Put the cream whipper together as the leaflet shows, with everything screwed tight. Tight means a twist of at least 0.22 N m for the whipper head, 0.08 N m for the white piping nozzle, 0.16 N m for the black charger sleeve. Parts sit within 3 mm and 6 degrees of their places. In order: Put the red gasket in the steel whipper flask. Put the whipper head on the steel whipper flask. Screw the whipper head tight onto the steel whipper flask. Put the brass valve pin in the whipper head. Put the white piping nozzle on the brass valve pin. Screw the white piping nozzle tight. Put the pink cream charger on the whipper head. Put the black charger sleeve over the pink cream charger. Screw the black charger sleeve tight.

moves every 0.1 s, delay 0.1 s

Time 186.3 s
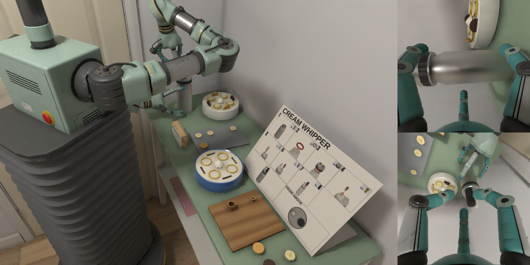C538 R474617524510594531459475588039t500473646i524513647m476514647e518585463 L474673544587510548517586452130t500573646i563464646m436463647e354676506

L478474488
L485481491
L491489495
hold
hold
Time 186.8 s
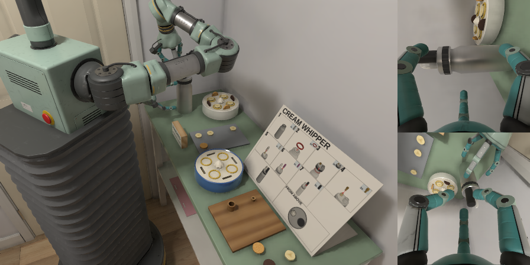C538 R474617524510594531459475588039t500473646i524513647m476514647e518585463 L466665540587510548517586452130t500573646i563464646m436463647e347676507

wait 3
L499498499
L499497499
Le500496504
L499497499
hold
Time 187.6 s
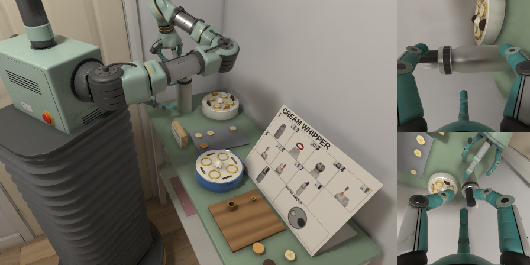C538 R474617524510594531459475588039t500473646i524513647m476514647e518585463 L466664540587509548517586452130t500573646i563464646m436463647e347676507

hold
hold
R499498499
hold
hold
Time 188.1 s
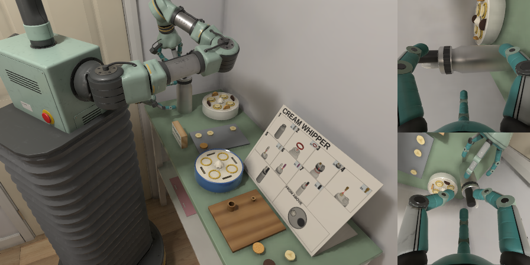C538 R474617524510594531459475588039t500473646i524513647m476514647e518585463 L466664540587509548517586452130t500573646i563464646m436463647e347675508

hold
hold
hold
hold
hold
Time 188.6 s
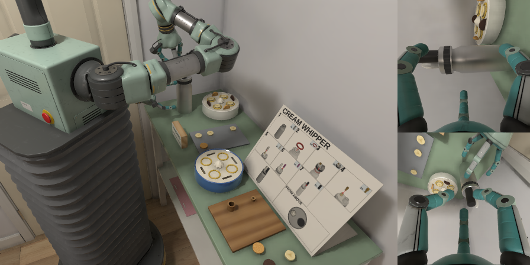C538 R474617524510594531459475588039t500473646i524513647m476514647e518585463 L466664540587509548517586452130t500573646i563464646m436463647e347675508

done
